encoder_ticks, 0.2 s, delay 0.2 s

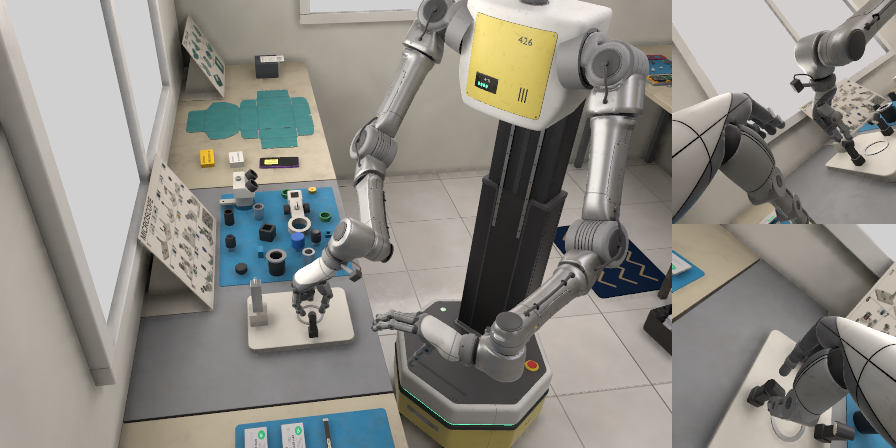R joints 38 7 -50 60 -1 -79 92, 695 -94 854, -4 3 -100, 79 -62 -5, 18, tips 15 26 134, 16 73 136, 7 47 74, -11 45 67. L joints 25 23 -8 64 112 -62 -92, 672 158 927, 30 -68 -67, -27 61 -75, 104, tips 9 10 133, 25 -112 135, 6 -113 135, -11 -113 131. Torso joints 917. Base. Camera 1396 696 1891, -57 -57 -59, -71 70 1
2478,2132,1478,2731,2037,1154,3093,18,15,26,134,16,73,136,7,47,74,-11,45,67,2330,2309,1960,2771,3324,1338,1003,104,9,10,133,25,-112,135,6,-113,135,-11,-113,131,917,0,0,2048

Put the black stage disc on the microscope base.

2485,2146,1479,2774,2053,1115,3084,17,15,27,134,16,73,136,7,47,78,-11,44,70,2330,2310,1960,2772,3323,1338,1003,104,9,10,133,25,-112,135,7,-113,135,-11,-113,131,917,0,0,2048
